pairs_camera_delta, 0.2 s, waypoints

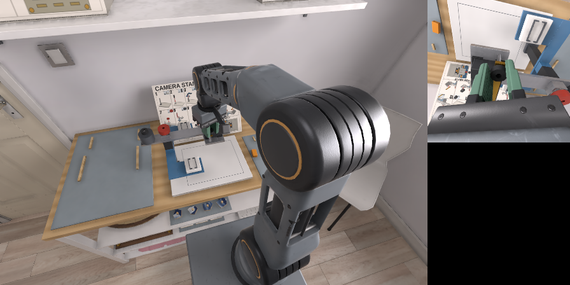R -13 -43 615, 0 65 76, -81 44 -38, 23. Base. Head -15 50. Camera 737, 0 -64 -77

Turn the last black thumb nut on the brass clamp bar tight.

position x=+0 y=+0 z=+0 rotation rx=+0.1 ry=-0.2 rz=-0.5 grip=+13 | base forward=+0 left=+0 turn_left=+0.0 | head pan=+0.9 tilt=+0.0
